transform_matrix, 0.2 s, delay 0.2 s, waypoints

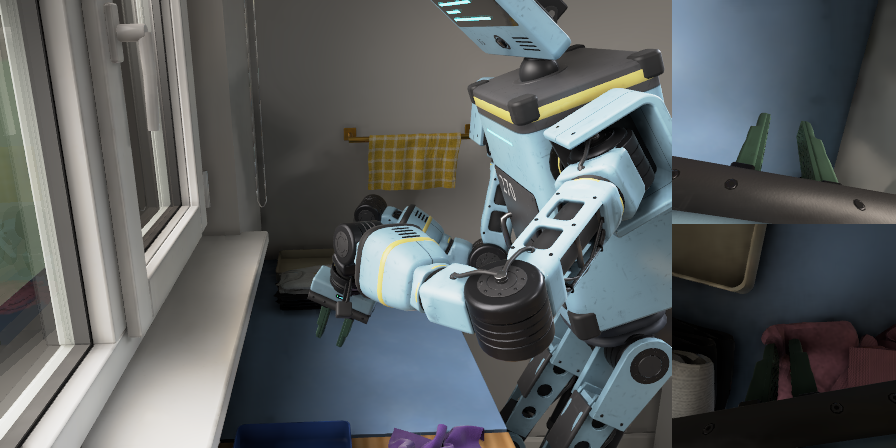R 387 -355 777, 10 -21 -97, -89 -46 1, 13. L 475 162 891, 25 -28 -93, 90 -29 33, 30. Base. Camera 474 1174 1416, -1 -95 -30, -100 2 -3
right matrix: 0.449 -0.888 0.098 0.387 -0.863 -0.459 -0.211 -0.355 0.232 0.010 -0.973 0.777; gripper: 0.013
left matrix: 0.365 0.896 0.253 0.475 0.914 -0.294 -0.278 0.162 -0.175 0.333 -0.926 0.891; gripper: 0.030
base: 0.000 0.000 0.000

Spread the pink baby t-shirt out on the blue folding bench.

right matrix: 0.449 -0.888 0.100 0.383 -0.865 -0.460 -0.202 -0.357 0.225 0.005 -0.974 0.775; gripper: 0.007
left matrix: 0.365 0.896 0.253 0.475 0.914 -0.293 -0.280 0.162 -0.177 0.333 -0.926 0.892
